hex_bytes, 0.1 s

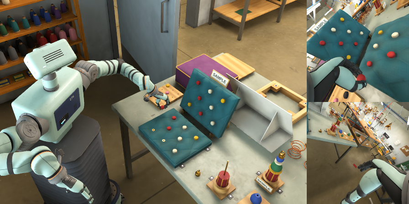R -271 942 534, 0 100 0, 92 0 -40, 81, tips 13 -10 103, 18 89 104, 3 90 105. L 42 1158 1220, 0 100 0, -99 0 -11, 18, tips 13 -25 104, 18 -55 105, 4 -55 105. Base. Camera 1255, -1 68 74, 100 1 0

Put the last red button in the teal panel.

8008008008008008000008008008008008008008008008009288118018027F3888F65800800800800800800800800800800800800
